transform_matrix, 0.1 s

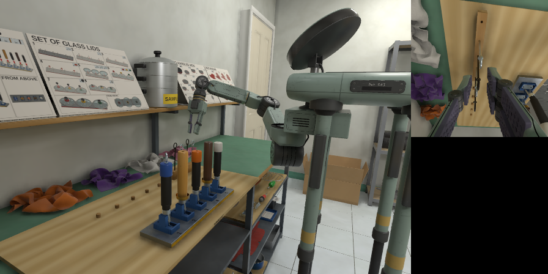R 692 -57 218, -4 37 -93, -99 -10 0, 24. Base. Camera 51 986 427, 47 -86 -19, -87 -48 3
matrix: 0.094 -0.995 -0.038 0.692 -0.923 -0.102 0.371 -0.057 -0.373 0.000 -0.928 0.218; gripper: 0.024
base: 0.000 0.000 0.000

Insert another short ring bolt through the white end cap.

matrix: 0.022 -1.000 -0.006 0.691 -0.909 -0.022 0.415 -0.070 -0.415 -0.003 -0.910 0.205
